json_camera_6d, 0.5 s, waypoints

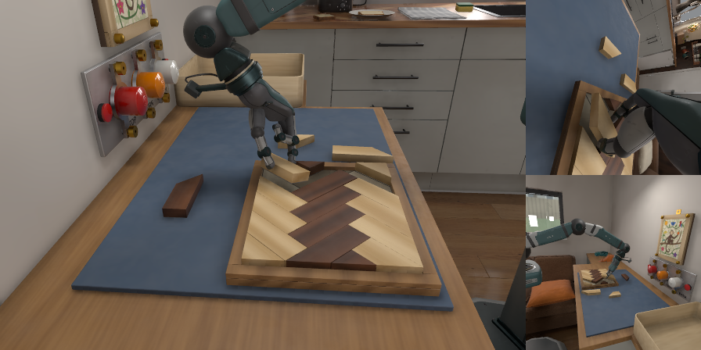R 32 -27 698, 19 98 -3, 75 -12 65, 22, tips 15 20 124, 15 70 125, 7 44 65. Base. Camera 382, -2 -88 -48
{"arm": {"position": [0.032, -0.027, 0.698], "rotation": [-0.635, 0.148, 0.758, 0.749, -0.124, 0.651], "gripper": 0.022, "thumb": [0.015, 0.020, 0.124], "index": [0.015, 0.070, 0.125], "middle": [0.007, 0.044, 0.065]}, "base": [0.000, 0.000, 0.000]}

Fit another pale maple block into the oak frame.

{"arm": {"position": [0.034, -0.016, 0.707], "rotation": [-0.657, 0.136, 0.741, 0.736, -0.099, 0.670], "gripper": 0.007, "thumb": [0.016, 0.026, 0.123], "index": [0.016, 0.064, 0.125], "middle": [0.006, 0.044, 0.065]}, "base": [0.000, 0.000, 0.000]}
